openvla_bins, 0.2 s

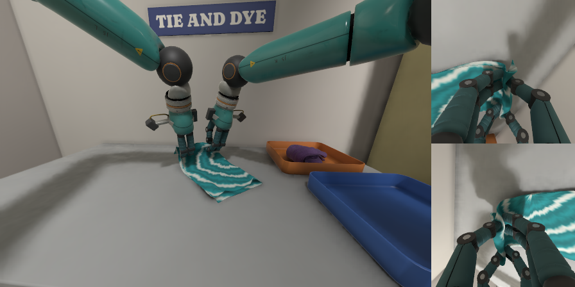R -16 8 482, -29 77 56, 40 63 -66, 0, tips 0 -10 147, 12 6 148, -12 7 148. L -95 21 446, -5 74 67, -41 -63 66, 0, tips 0 11 146, 12 -7 147, -12 -6 147. Base. Head 6 17. Camera 206, 0 -96 -29

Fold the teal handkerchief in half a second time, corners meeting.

124 131 138 132 127 130 0 128 128 128 128 128 128 128 128 128 124 131 138 132 128 130 0 128 128 128 128 128 128 128 128 128 128 128 128 128 128
